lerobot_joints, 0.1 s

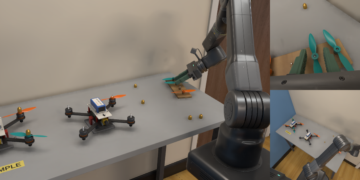R joints 35 51 79 61 66 57, 570 -176 36, 48 64 -60, 80 -59 0, 34. Torso joints 417. Camera -379 734 624, 74 -51 -45, -56 -83 3
{"j1.pos": 34.7, "j2.pos": 51.4, "j3.pos": 78.7, "j4.pos": 61.0, "j5.pos": 65.9, "j6.pos": 56.5, "grip.pos": 31, "t1.pos": 417.3}

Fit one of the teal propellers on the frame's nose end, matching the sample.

{"j1.pos": 34.8, "j2.pos": 51.4, "j3.pos": 78.8, "j4.pos": 61.0, "j5.pos": 65.9, "j6.pos": 56.5, "grip.pos": 9, "t1.pos": 417.3}
